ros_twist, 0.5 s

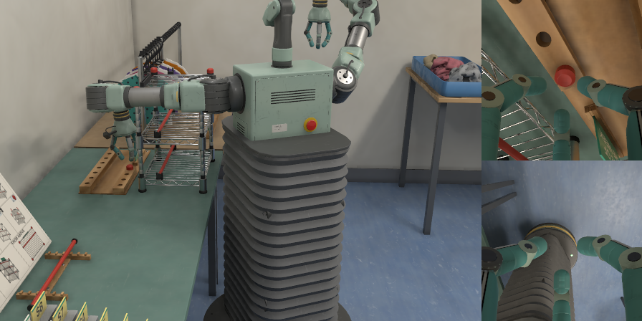R 520 -379 453, 0 0 -100, -82 -57 0, 36, tips 0 -26 147, 22 13 147, -23 13 147. L 473 426 81, -1 -11 -99, 39 92 -10, 36, tips 0 26 147, 22 -13 146, -22 -13 146. Base. Camera -1642 746 850, 88 -32 -35, -34 -94 0

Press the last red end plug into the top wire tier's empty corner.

right_twist: {linear: {x: 0.000, y: 0.000, z: 0.000}, angular: {x: 0.00, y: 0.00, z: 0.00}}
right_gripper: {position: 0.036}
right_thumb: {thumb_x: 0.000, thumb_y: 0.000, thumb_z: 0.000}
right_index: {index_x: 0.000, index_y: 0.000, index_z: 0.000}
right_middle: {middle_x: 0.000, middle_y: 0.000, middle_z: 0.000}
left_twist: {linear: {x: 0.002, y: -0.001, z: -0.042}, angular: {x: 0.00, y: 0.00, z: 0.00}}
left_gripper: {position: 0.036}
left_thumb: {thumb_x: 0.000, thumb_y: 0.000, thumb_z: 0.000}
left_index: {index_x: 0.000, index_y: 0.000, index_z: 0.000}
left_middle: {middle_x: 0.000, middle_y: 0.000, middle_z: 0.000}
cmd_vel: {linear: {x: 0.000, y: 0.000}, angular: {z: 0.000}}
